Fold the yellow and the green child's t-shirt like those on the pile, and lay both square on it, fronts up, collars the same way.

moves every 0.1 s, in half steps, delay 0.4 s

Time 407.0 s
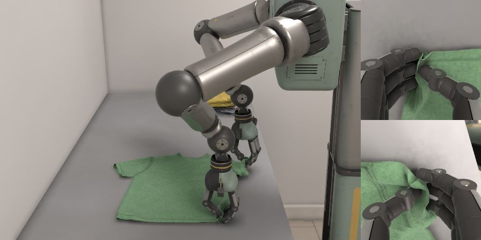C520 R553681650506600497589493454002t500493642i523504645m500513647r477507645e525580717 L527686568500600500401500516000t500506641i523491644m500488645r477491644e500576509

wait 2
Lr500502500
hold
Lt500495498m500507499
Li500501500
hold
R500494500 L501502498500500500500t500494498
R500490500499498497500 L501498498499500497500i500501500m500507498r500501500
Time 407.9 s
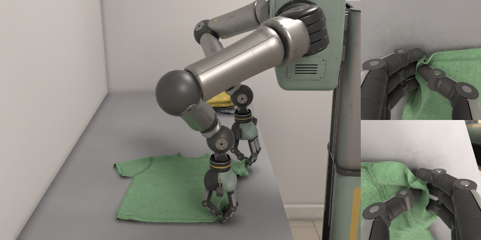C520 R553681650506600497589493454002t500493642i523504645m500513647r477507645e525580717 L526686568500600500401500516000t500506642i523494644m500488646r477494645e500576509

R500484500498496495500 L500494500500500496500
R498480499498494495500 L500490500500500494500t500493497m500508497r500502499
R496476500496492494500 L497484501499500491500i500501499
R491472501496492494500 L496482500497500490500
R487472501496492492500r500498499 L493482502498502489500i500501500
R482472504496490492500 L493482502500500489500r500501500
R477472504496490492500 L489480500500500489500
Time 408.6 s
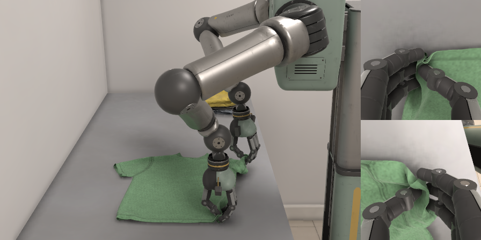C520 R552677650510599496590489458002t500493642i523504645m500513647r477507645e526576720 L526684568504600500401504516000t500505642i523495644m500488646r477495644e499574508

R475474504496490492500r500498500 L489482502498500489500
R471478504496492492500 L487482501498500489500
R468480505496492492500 L487484501498500489500
R466480505496490492500 L486486503498500489500m500509497
R464482504496490492500 L483486504500500489500
